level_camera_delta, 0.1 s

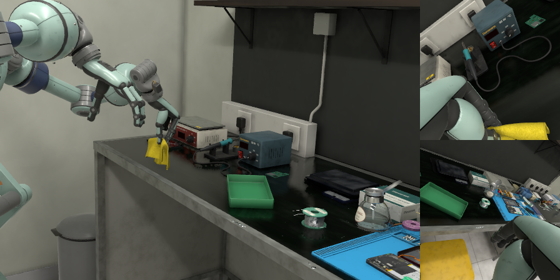R -206 233 1145, 0 100 0, 98 0 -20, 96, tips 15 -12 123, 21 106 124, 4 106 125, -13 107 122. L -129 373 1526, -15 98 -11, -76 -19 -62, 0, tips 14 -35 126, 23 -50 125, 6 -51 126, -10 -42 56. Camera 460, 1 23 97, 100 -4 0

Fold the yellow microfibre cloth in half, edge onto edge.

R500500500 L478498483489499514499t502479493i497509497m499507496r500500500
